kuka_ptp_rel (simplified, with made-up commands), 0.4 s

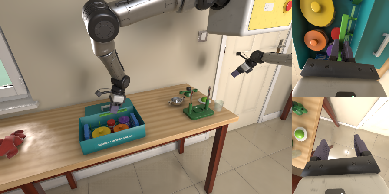R joints -43 14 17 124 43 -49 147, 237 -341 161, 61 21 -77, 32 -95 0, 70. L joints 33 80 -93 100 37 -49 -41, 256 577 122, 3 35 -94, 100 -8 0, 13. Torso joints 581. Base. Camera -473 706 568, 81 -36 -46, -43 -90 -5

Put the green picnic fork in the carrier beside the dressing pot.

L: PTP_REL {A1 1.91, A2 -1.03, A3 1.24, A4 -7.27, A5 6.55, A6 2.79, A7 -8.67}
L: GRIP(10.6)
